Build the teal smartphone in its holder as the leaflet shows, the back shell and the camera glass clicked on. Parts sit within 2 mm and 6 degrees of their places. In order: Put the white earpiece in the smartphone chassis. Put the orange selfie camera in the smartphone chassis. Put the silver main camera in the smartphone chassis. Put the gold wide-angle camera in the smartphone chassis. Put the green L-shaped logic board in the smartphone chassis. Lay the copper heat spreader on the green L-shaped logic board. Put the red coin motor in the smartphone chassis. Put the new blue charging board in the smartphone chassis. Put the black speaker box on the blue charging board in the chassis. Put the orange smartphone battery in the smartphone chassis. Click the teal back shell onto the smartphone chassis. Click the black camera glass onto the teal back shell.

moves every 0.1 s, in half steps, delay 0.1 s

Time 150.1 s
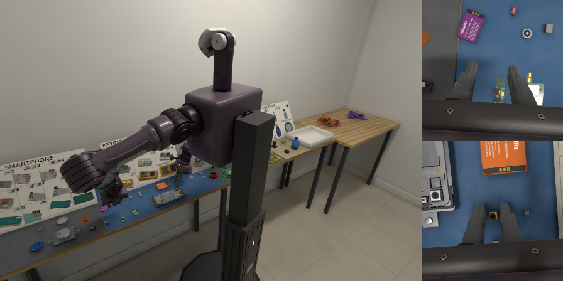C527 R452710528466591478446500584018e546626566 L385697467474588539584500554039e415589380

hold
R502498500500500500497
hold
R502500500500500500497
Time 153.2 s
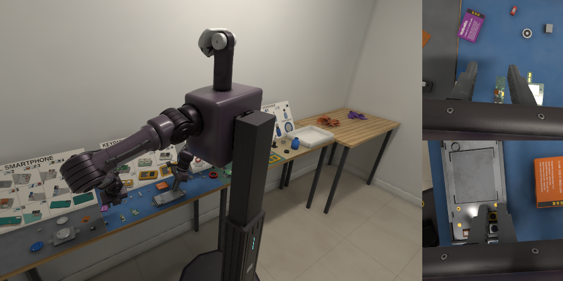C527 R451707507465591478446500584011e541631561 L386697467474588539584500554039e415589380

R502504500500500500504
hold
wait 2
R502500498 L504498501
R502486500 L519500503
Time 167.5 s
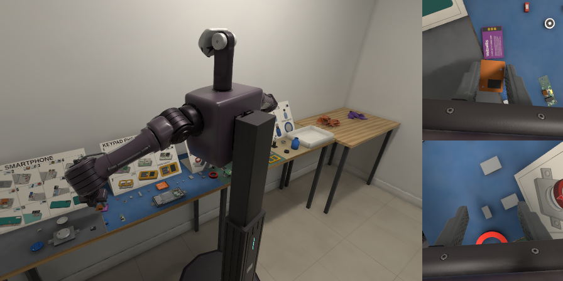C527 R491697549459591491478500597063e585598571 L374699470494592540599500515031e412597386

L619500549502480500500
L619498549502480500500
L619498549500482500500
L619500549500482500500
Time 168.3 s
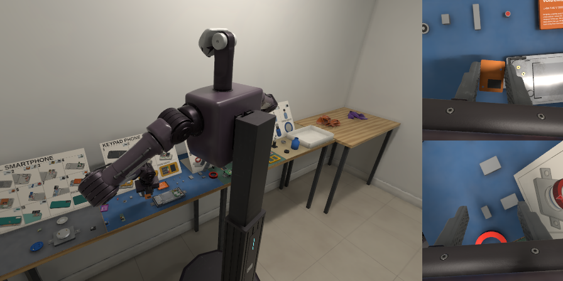C527 R491697549459591491478500597063e585598571 L427699492482591537590500544031e418616393

L601500540500488500500
L590500536500490500500
L577502531500492500500
L557512522500494500500
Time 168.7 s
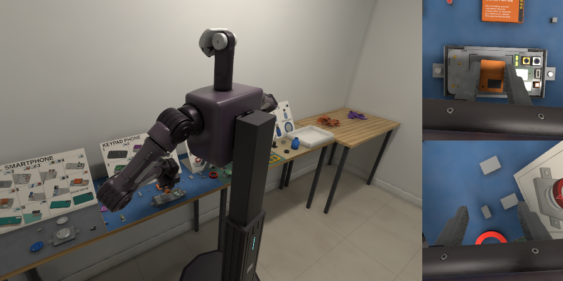C527 R492697549459591491478500597063e585598571 L448699501479592535586500552031e424628404

L541522515502496500500
L523526506
L508524501500498500500
L502514498
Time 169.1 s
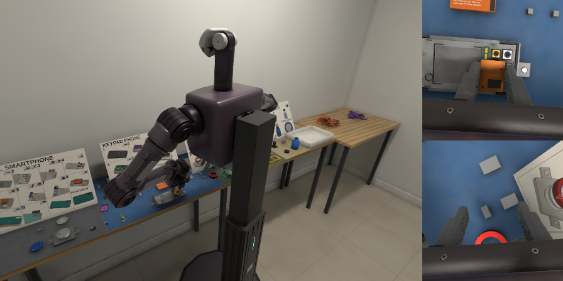C527 R492697550459591491478500597063e585598571 L456704504478591534584500554031e423630411

hold
hold
hold
hold
hold
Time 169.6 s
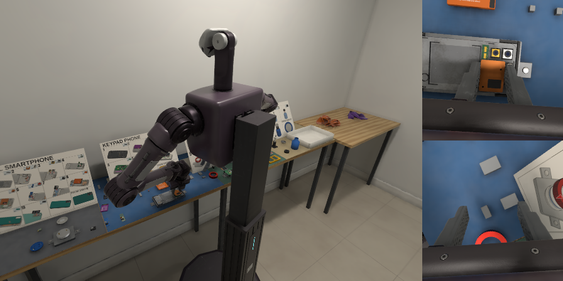C527 R492697549459591491478500597063e585598571 L456705504478592534584500555031e423630411

L499500496
hold
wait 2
L500502498
L500504500502500500500
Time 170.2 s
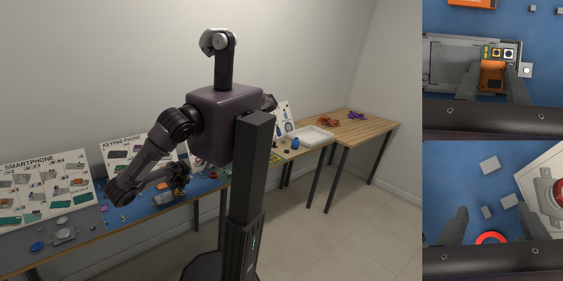C527 R492697549459591491478500597063e585598571 L456705504478592534584500555031e423630411

L502506500
hold
L502502498
L500502498
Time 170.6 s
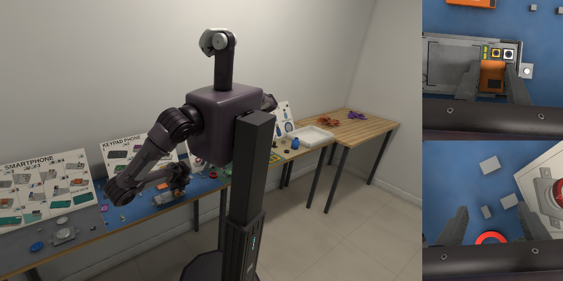C527 R492697549459591491478500597063e585598571 L456707504478591534584499555031e422630411

hold
L502500498
hold
hold
L500500498500500500504
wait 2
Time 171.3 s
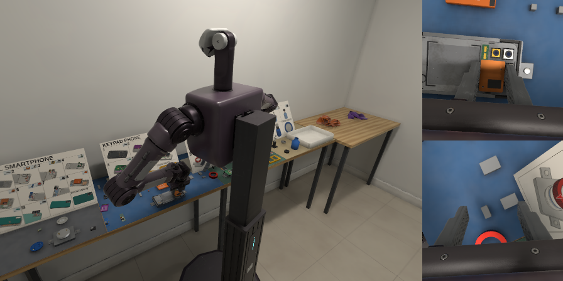C527 R492697549459591491478500597063e585598571 L456707504478591534584499555031e422630411

hold
L502496498
L502482498
L496468499500500500481
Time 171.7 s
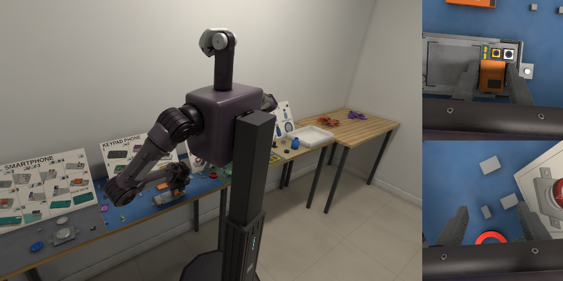C527 R492697549459591491478500597063e585598571 L456706504479591534584499555035e422630411

L476466502
L451470509
L419482515498500500500
L400494518498500498500e531520490
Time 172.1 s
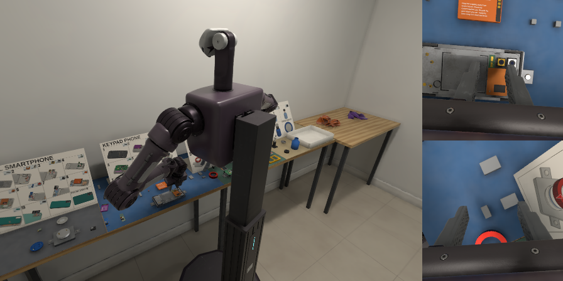C527 R492697549459591491478500597063e585598571 L448699506479591534584499554018e427631406

L396500519498500498500e520518507
L402500518
L414500518498500500500
L425502514
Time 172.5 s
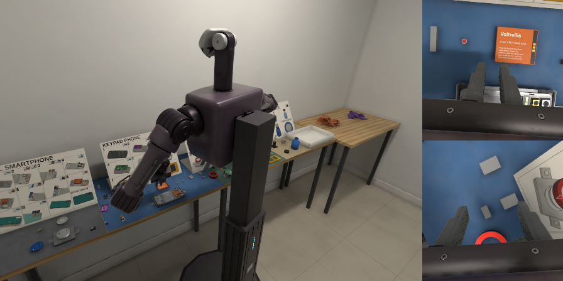C527 R491697550459591491478500597063e585598571 L426699510479592533584500554016e428633408

L445510510
L463518507500500500500
L482520501
L496518499
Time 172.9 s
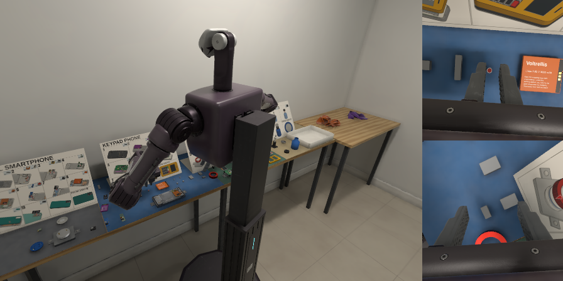C527 R491697549459591491478500597063e586598571 L414703513480593532584500554016e426633411

L500510498
hold
hold
L502500498
L502502498
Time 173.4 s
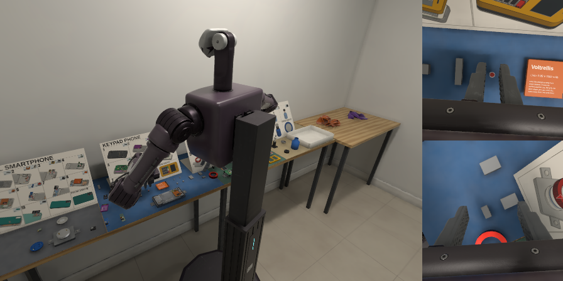C527 R492697549459591491478500597063e586598571 L414705513479593532584500554016e426633411

L502510498
L502518498
L502520498500500500500
L502516498
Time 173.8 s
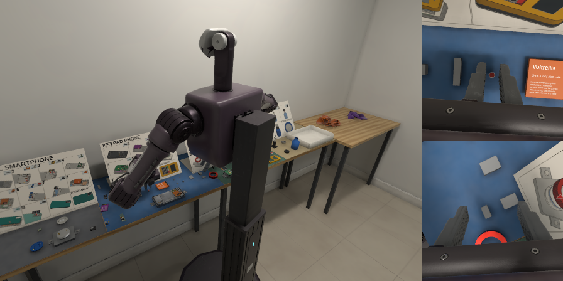C527 R492697549459591491478500597063e586598571 L414708513479593532584500554016e426633411

L502510498
hold
hold
L502500498
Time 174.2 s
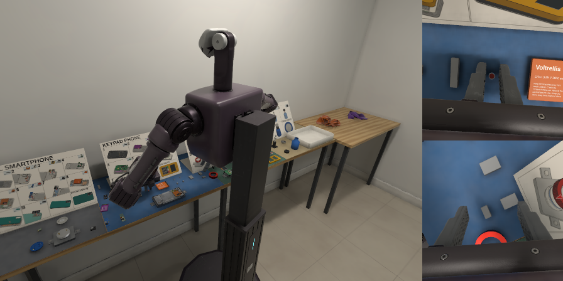C527 R491697549459591491478500597063e585598571 L415710513479593532584500554016e426633411

L500500498500500500497
hold
hold
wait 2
L502498498500500500497
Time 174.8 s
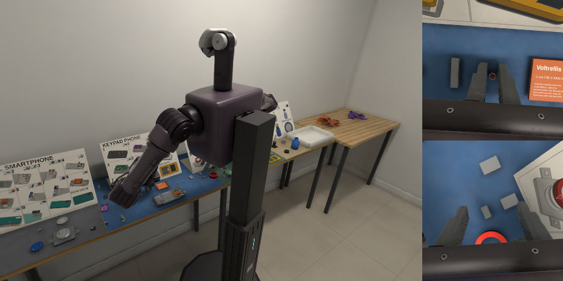C527 R491697549459591491478500597063e585598571 L414710513479593532584500554013e426633411

hold
L502500498500500500497
hold
hold
